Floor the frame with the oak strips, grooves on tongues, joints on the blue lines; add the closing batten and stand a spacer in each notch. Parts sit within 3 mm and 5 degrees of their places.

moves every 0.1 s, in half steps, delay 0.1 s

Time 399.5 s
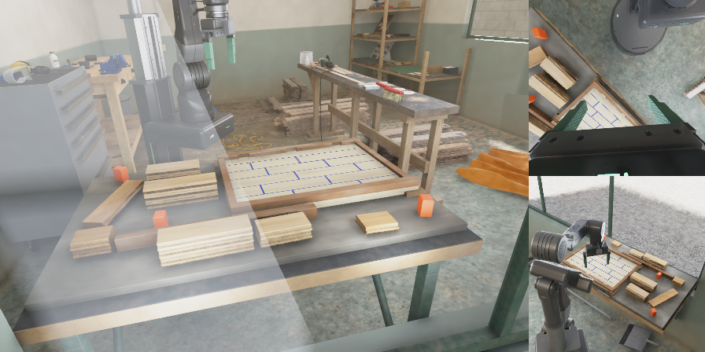C526 R467534515500600500542500591110e430444594

hold
B501501497
B505502490
B510503479
R502500501 B516505469
B521507459
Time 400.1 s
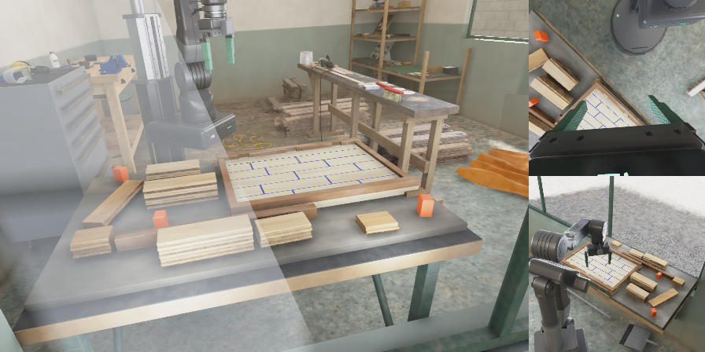C526 R466534513500600500546500589110e432444594

B525508450
B529509441
B533510435
B536511429
B538511424
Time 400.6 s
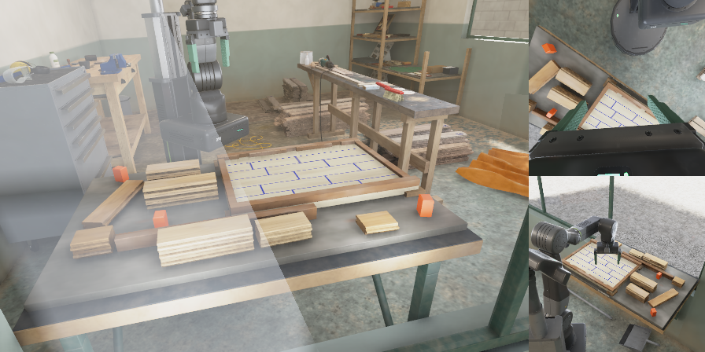C526 R460534501500600500563500578110e443444587

B539512420
B540512419
B541512418
B541511419
B539511421
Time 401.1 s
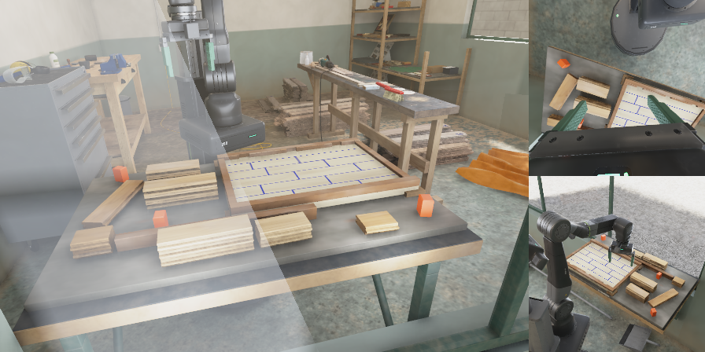C526 R448534486500600500583500556110e457444574

B537511425
B535511430
B532510437
B528508444
B524507452
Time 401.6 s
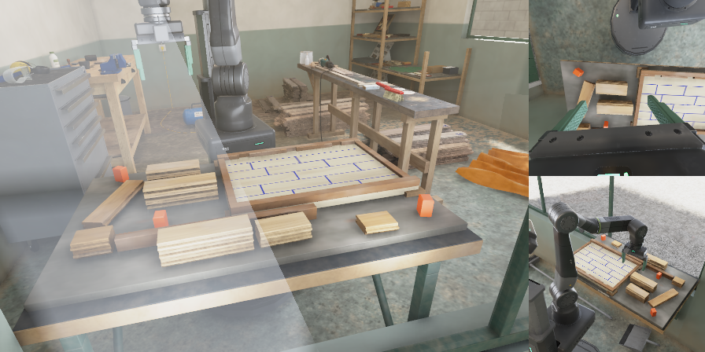C526 R434534476500600500595500533110e465444559

B519506461
B514505471
B509503481
hold
hold
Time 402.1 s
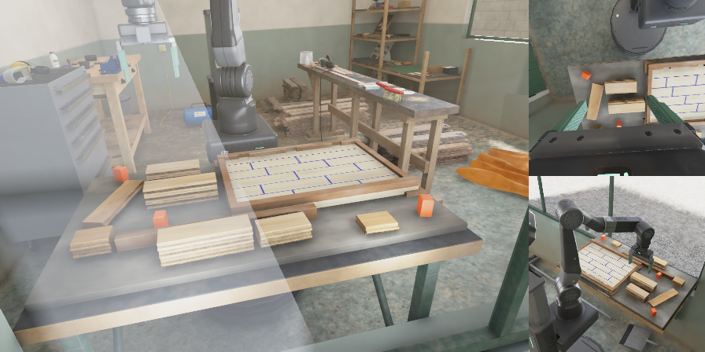C526 R427534473500600500598500522110e468444551

hold
hold
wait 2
R502508501e500510500
R502524501e500524500
R502536501e500538500
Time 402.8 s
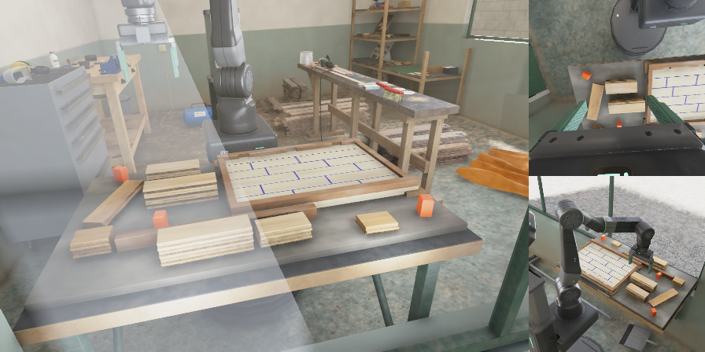C526 R427534474500600500598500522110e468445551

R500536500e500540500
R500528500e500530500
hold
hold
R504500501
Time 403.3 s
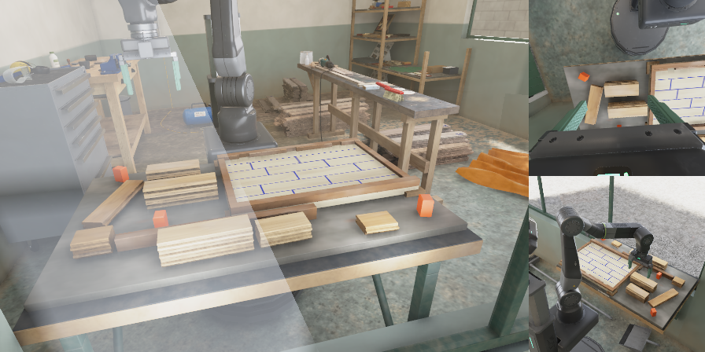C526 R427542474500600500598500522110e468453551

R519504489500496500500
R539510473500490500500
R562516457500484500500
R577518448500478500500
R583520447500472500500
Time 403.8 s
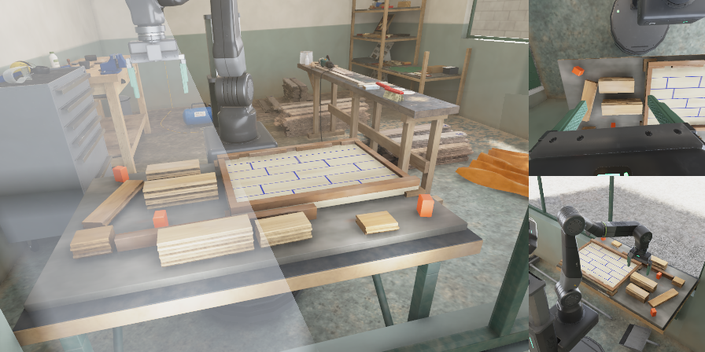C526 R434544468500600500596500528110e468453548

R581520446498468499500
R578520446498468499500
R577520448500468500500
R577520448500468500500
R580520447498470499500
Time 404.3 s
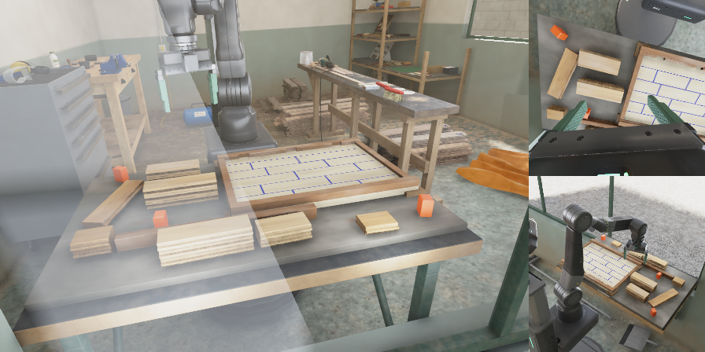C526 R455549454499600500585500553110e471455537

R581518446498472499500
R579518444498474499500
R567518456500480500500
R550514468500486500500
R527506484
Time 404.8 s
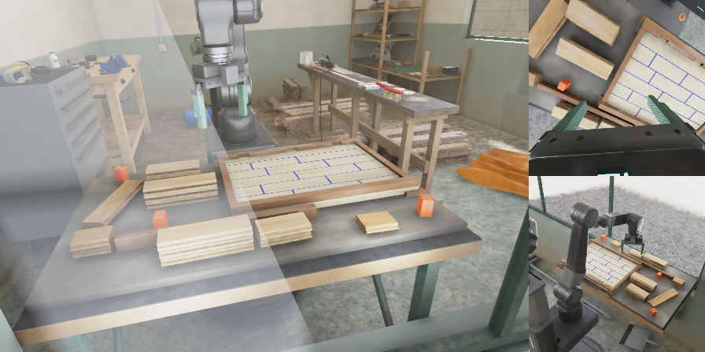C526 R476555439499600500569500572110e477459524

hold
R499498502
hold
hold
hold
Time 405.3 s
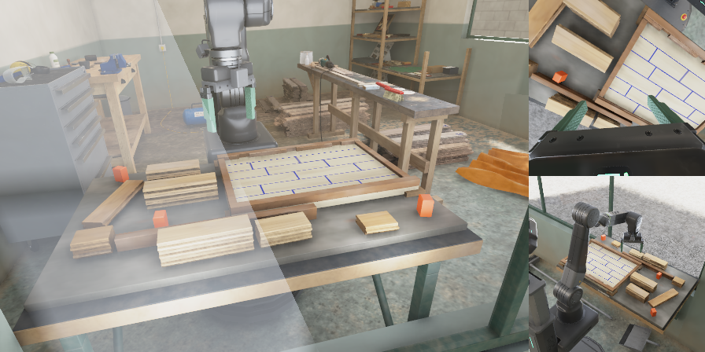C526 R479556437499600500567500574110e479460522

R498498503
R497496505
hold
R501498503
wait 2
R480510513498492499462
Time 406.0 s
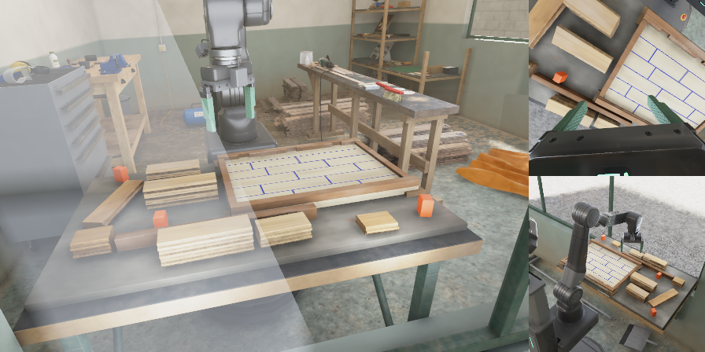C526 R479555437499600500567500574110e479459522

R459522523498484499500
R435534537500470500500
R424544543500458500500
R417548546500448500500
R416548548500442500500
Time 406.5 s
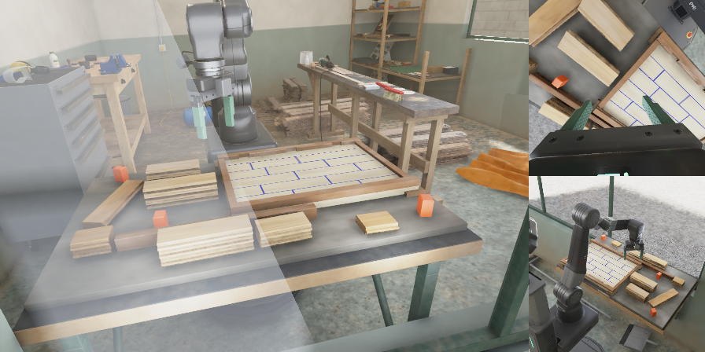C526 R467562444500600500550500586081e475458524

R416548548500440500500
R416548548500440500500
R416548548501444503500
R418546544501452503500
R433538537499464502500
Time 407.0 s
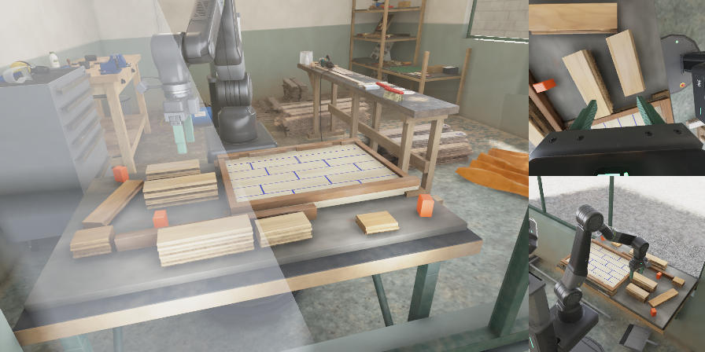C526 R444576456501600500500500600072e467458524

R450528529500476500500
R474514519500488500500
R491504506
hold
hold
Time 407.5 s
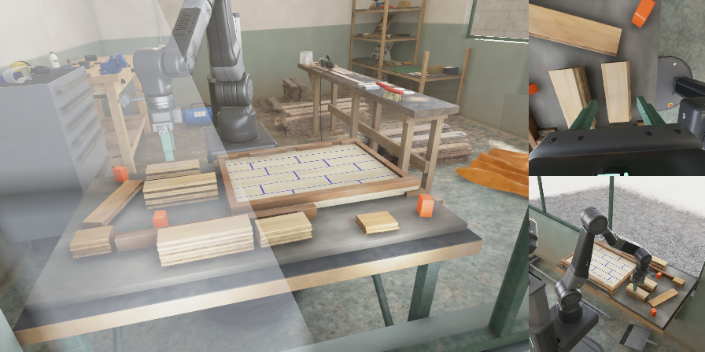C526 R433582462501600500480500598072e462459522

hold
hold
R503498499
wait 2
R502500501
hold
R501502503
R501516506
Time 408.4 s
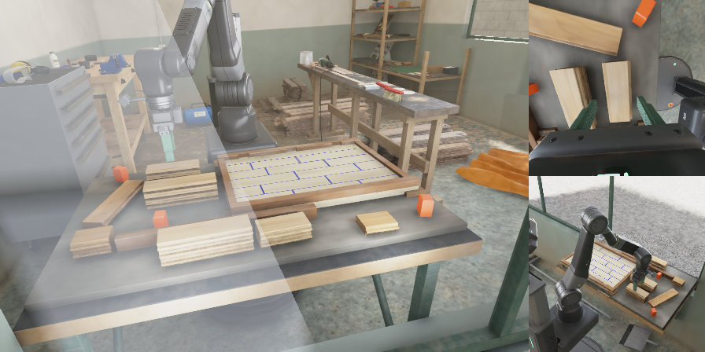C526 R433582462501600500481500598072e463460522

R501534510499500502500
R500546507
R502548504
R502536501
R502518501
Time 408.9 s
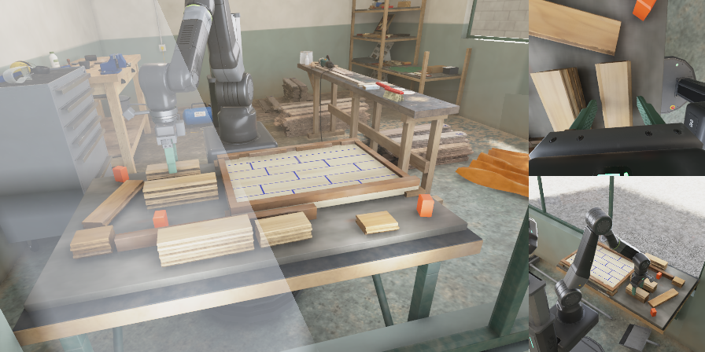C526 R433592463500600500481500598072e461462516

R501506503
hold
hold
R500498500500500500460
R500498500500500500460
R502498501500500500460
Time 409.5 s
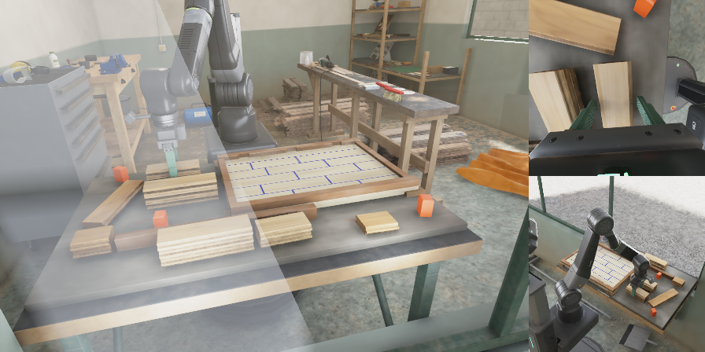C526 R433594463500600500480500598072e461463514

hold
R502498501500500500460
R499500502500500500490
R502496501500500500490
R507478500500500500490
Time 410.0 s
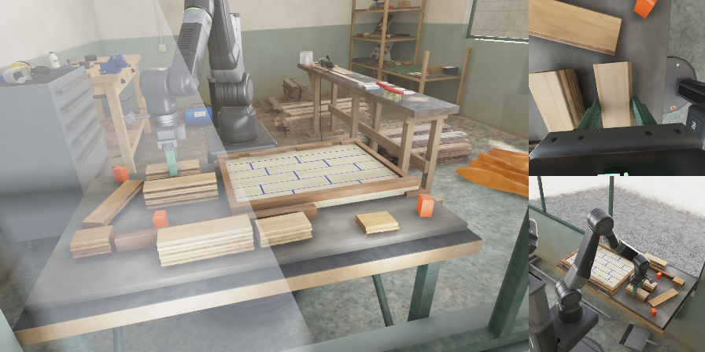C526 R433594463500600500480500598055e461463514

R517458492
R544454481
R570462467
R585476458
R592490455
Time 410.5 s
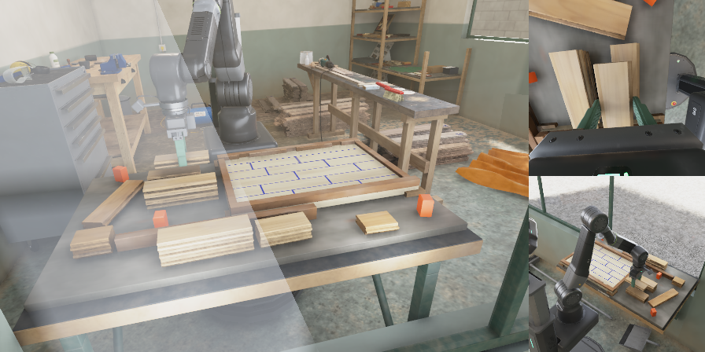C526 R444585457500600500481500598055e466461519

R592498455
R592498455
R591498457498498499500
R591498457
R591500457
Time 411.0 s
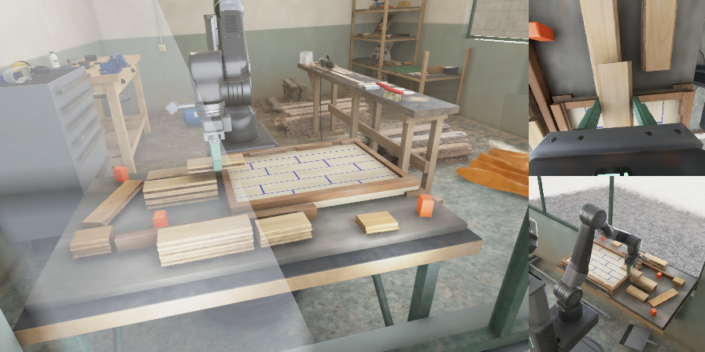C526 R468584445500600500480500598055e476463514

R589502455
R589510455500498500500
R585518458
R570524467
R548522479
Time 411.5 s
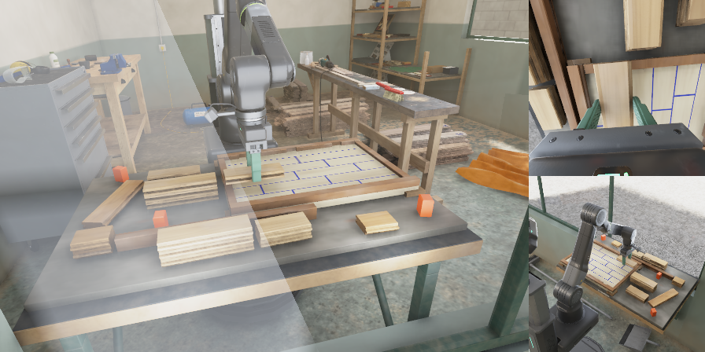C526 R492587433499600500479500598055e487469505

R524514489
hold
hold
hold
hold
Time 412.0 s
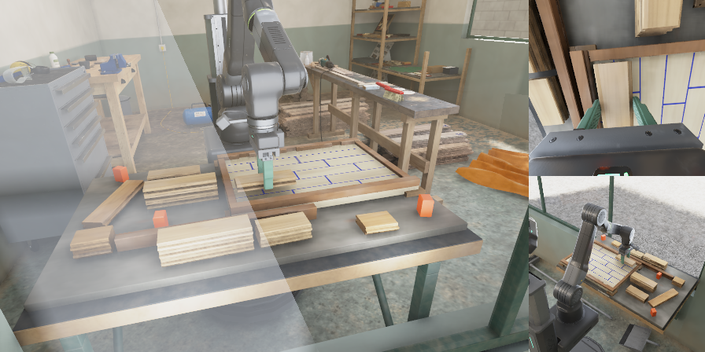C526 R496590431500600500479500598055e490472502

hold
R496498502
hold
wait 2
R502510501
R502524501
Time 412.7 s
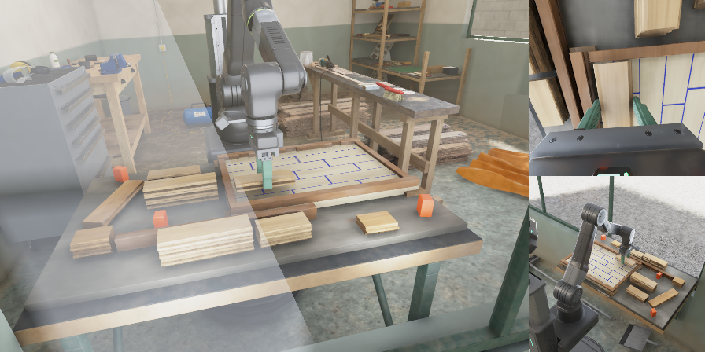C526 R496590431500600500479500598055e490472502

R499530502
R496524502
R494516501
R497512501501500498510
R499506502501500498504
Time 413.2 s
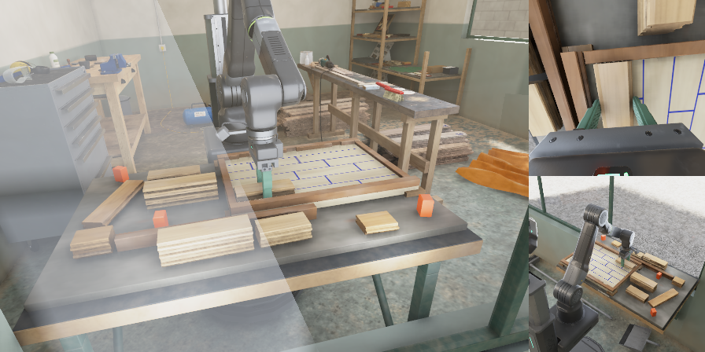C526 R495597431500600500479500598055e491474498

hold
hold
hold
hold
R500498500497500501500
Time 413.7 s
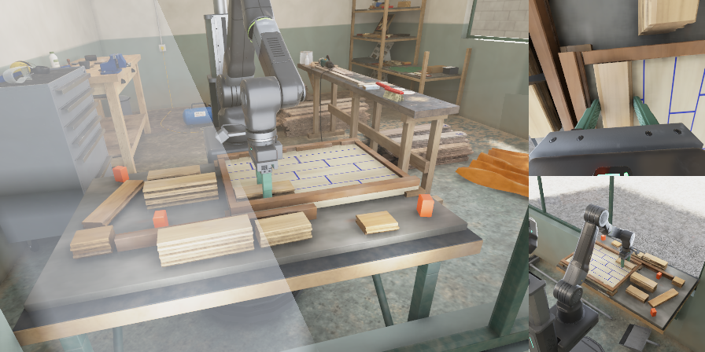C526 R495597431500600500479500598059e491475498

R500486500489500498500
R501474503481500497500
R499474502481500497500
R502484494486500496500
R505496474492500497500
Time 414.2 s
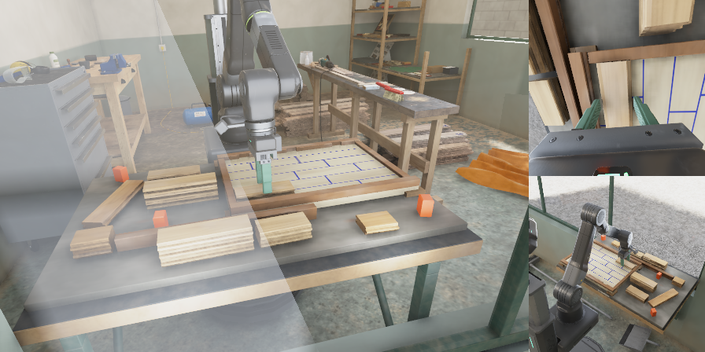C526 R496593430502599488479512597059e490471503

R507502459
R507502464
R505500477
R503498492
hold
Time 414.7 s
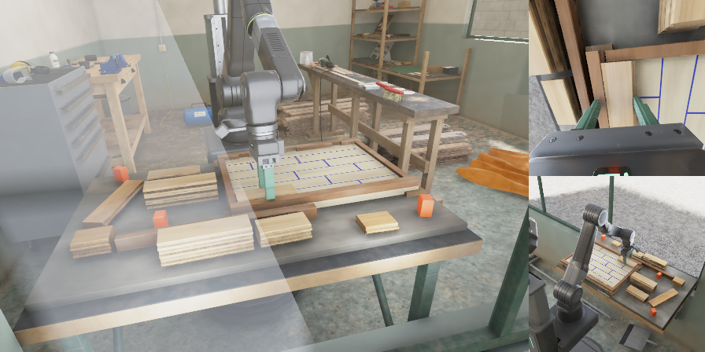C526 R497594423503599487479513597060e490473500

hold
R501486503
R497474508
R495458504
R490450493500500500513
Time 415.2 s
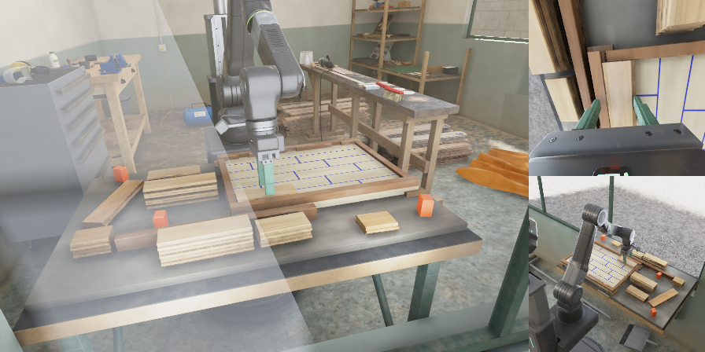C526 R497590424503599487479514597059e490472501

R474446466502500501500
R455454442504500501500
R441472426509500501500
R439488422511498502500
R437498421512498503500
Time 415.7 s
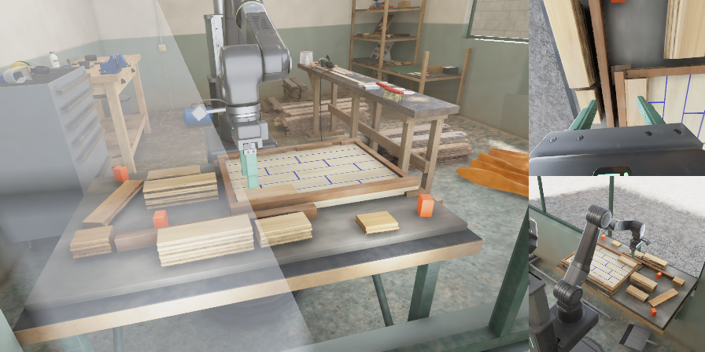C526 R487580411502600491479509597072e485473498

R437500421512498503500
R438502419509498504500
R442504421506500502500
R450508434502500501500
R462508451
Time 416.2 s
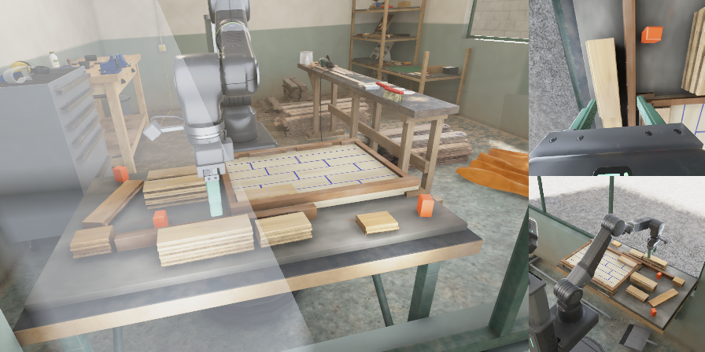C526 R471580389500600501477499597072e479491478

R483504475
R496500492
hold
hold
hold
hold
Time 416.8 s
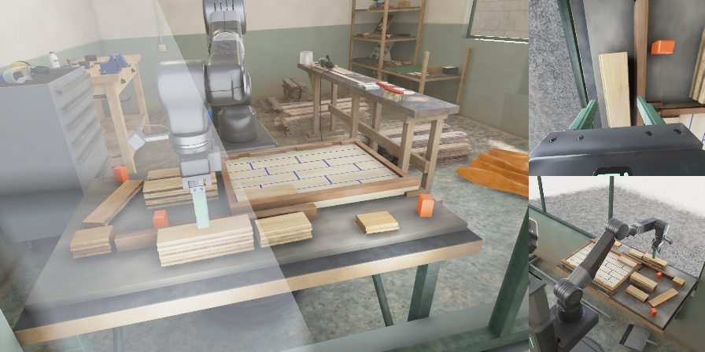C526 R467582384500600500477500597072e477497473

R502498501
hold
R503498502
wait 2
R497516508
R497536512
R498548511
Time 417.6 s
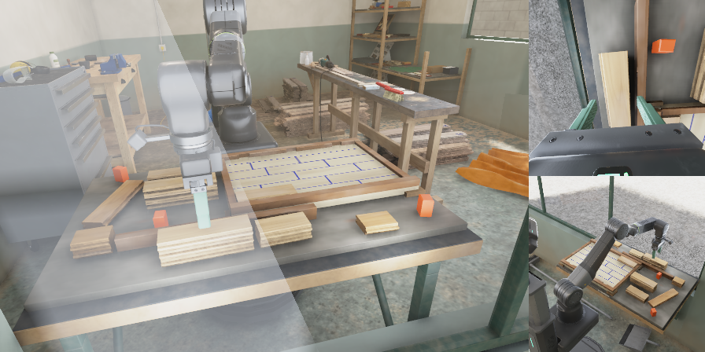C526 R467583384500600500477500597072e477497473

R499548504
R499536502
R499518502
R501504503
R501500503
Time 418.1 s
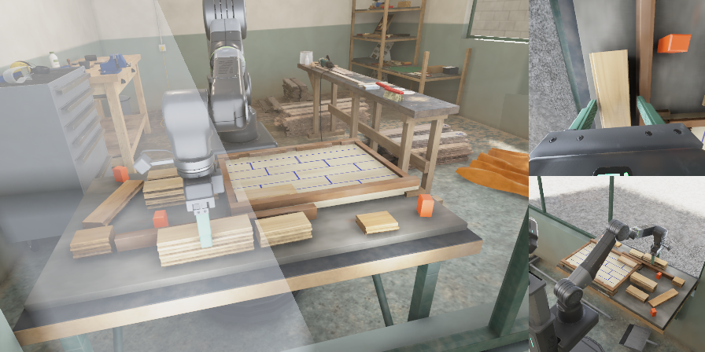C526 R467593385500600500477500597072e477500471

hold
R501498503500500500460
R501498503500500500460
R501498503500500500460
R501498503500500500460
R501498503500500500490
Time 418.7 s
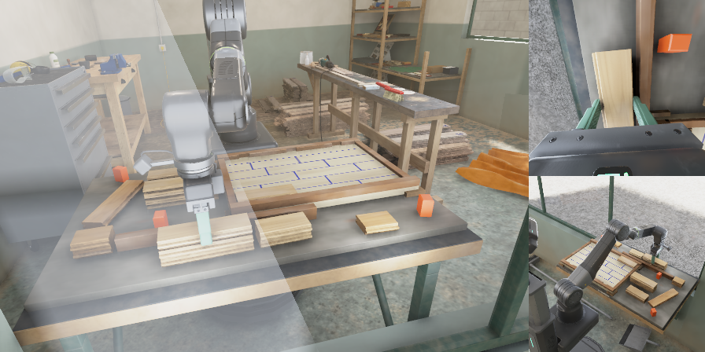C526 R467593385500600500477500597056e477500471

R502498501500500500490
R503496502500500500490
R509480508
R521464519
R546462540
R568472557
